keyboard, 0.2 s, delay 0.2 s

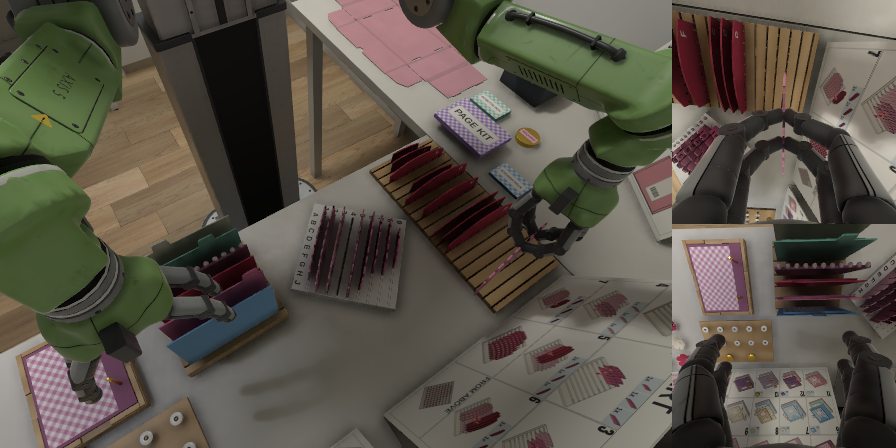R -176 425 110, 0 100 0, 83 0 56, 126, tips 18 -74 147, 18 74 147, -18 74 147, -18 -74 147. L 316 506 286, -7 100 -7, 63 -1 -77, 0, tips 19 5 145, 18 -6 146, -18 -6 145, -18 5 145. Base. Camera 654, 3 86 51, 100 -4 0

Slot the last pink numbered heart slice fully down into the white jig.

L> a53 r2 w12 q9
